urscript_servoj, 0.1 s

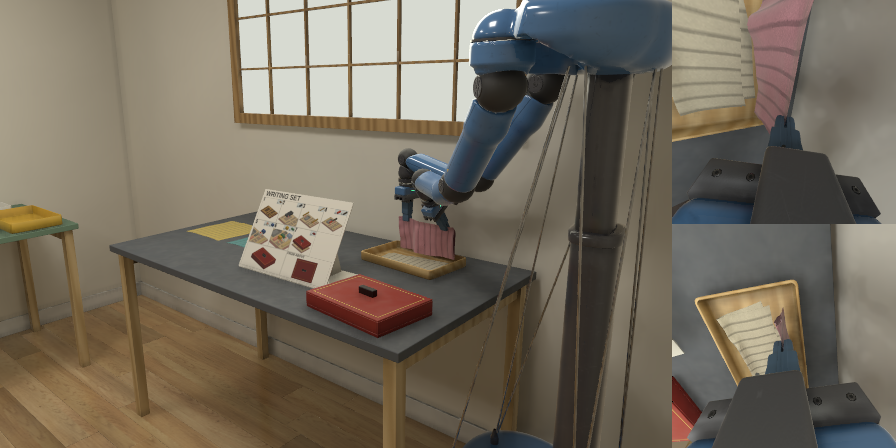R joints 18 30 72 0 -102 -4, 587 -383 146, 0 0 -100, -24 -97 0, 2. L joints -49 37 53 30 -71 30, 419 -335 144, -14 -55 -82, -20 -80 57, 2. Torso joints 770. Base. Camera -309 1514 654, 52 -82 -25, -84 -54 -2
servoj([0.3191, 0.5272, 1.2579, -0.0001, -1.7809, -0.0757]) # right
rq_move(250) # right
servoj([-0.8573, 0.6432, 0.9256, 0.5178, -1.2345, 0.5231]) # left
rq_move(250) # left
set_torso([0.770])
set_base([0.000, 0.000, 0.0000])

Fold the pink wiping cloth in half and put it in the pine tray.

servoj([0.3193, 0.5271, 1.2661, 0.0000, -1.7877, -0.0765]) # right
rq_move(254) # right
servoj([-0.8573, 0.6440, 0.9319, 0.5173, -1.2413, 0.5270]) # left
rq_move(255) # left
set_torso([0.768])
set_base([0.000, 0.000, 0.0002])
